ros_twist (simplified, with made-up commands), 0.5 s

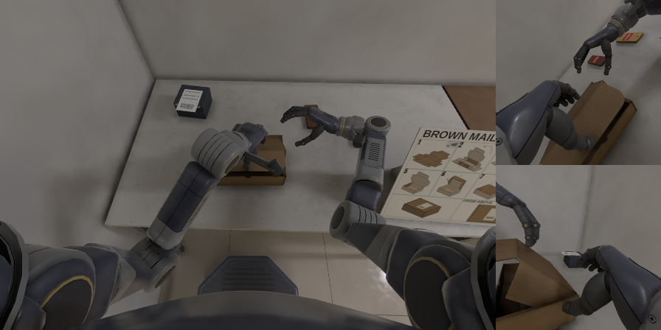R 541 -139 129, -6 77 -64, 60 54 59, 76, tips 15 1 124, 21 92 126, 4 93 125, -13 93 122, -28 93 108. L 425 -16 178, 12 -6 -99, -90 40 -14, 76, tips 15 -1 124, 21 -92 125, 4 -92 125, -13 -93 122, -28 -93 108. Base. Head 0 60. Camera 100 0 681, 50 0 -87, 1 -100 0

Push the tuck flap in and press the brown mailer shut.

right_twist: {linear: {x: 0.106, y: 0.053, z: -0.016}, angular: {x: -0.43, y: -0.35, z: 0.39}}
right_gripper: {position: 0.075}
right_thumb: {thumb_x: 0.000, thumb_y: 0.000, thumb_z: 0.000}
right_index: {index_x: 0.000, index_y: 0.000, index_z: 0.000}
right_middle: {middle_x: 0.000, middle_y: 0.000, middle_z: 0.000}
right_ring: {ring_x: 0.000, ring_y: 0.000, ring_z: 0.000}
right_little: {little_x: 0.000, little_y: 0.000, little_z: 0.000}
left_twist: {linear: {x: 0.000, y: 0.000, z: 0.000}, angular: {x: 0.00, y: 0.00, z: 0.00}}
left_gripper: {position: 0.076}
left_thumb: {thumb_x: 0.000, thumb_y: 0.000, thumb_z: 0.000}
left_index: {index_x: 0.000, index_y: 0.000, index_z: 0.000}
left_middle: {middle_x: 0.000, middle_y: 0.000, middle_z: 0.000}
left_ring: {ring_x: 0.000, ring_y: 0.000, ring_z: 0.000}
left_little: {little_x: 0.000, little_y: 0.000, little_z: 0.000}
cmd_vel: {linear: {x: 0.000, y: 0.000}, angular: {z: 0.000}}
head: {pan: 0.00, tilt: 0.00}
